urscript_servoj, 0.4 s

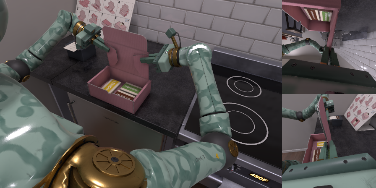R joints 65 35 -39 90 132 -81 146, 555 -82 181, 8 92 -37, 99 -2 16, 6. L joints 61 26 -26 83 133 -99 -30, 562 92 180, 2 -93 -37, 99 -4 16, 6. Torso joints 306. Base. Camera 14 -317 548, 67 30 -68, 43 -90 3
servoj([1.1295, 0.6060, -0.6763, 1.5663, 2.3037, -1.4164, 2.5507]) # right
rq_move(241) # right
servoj([1.0716, 0.4562, -0.4534, 1.4485, 2.3202, -1.7315, -0.5310]) # left
rq_move(241) # left
set_torso([0.306])
set_base([0.000, 0.000, 0.0000])

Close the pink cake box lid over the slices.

servoj([0.9410, 0.6509, -0.5670, 1.8137, 2.0784, -1.2535, 2.3032]) # right
servoj([0.8500, 0.4380, -0.2888, 1.7068, 2.1282, -1.6309, -0.8000]) # left
rq_move(242) # left
set_base([0.000, 0.000, 0.0004])
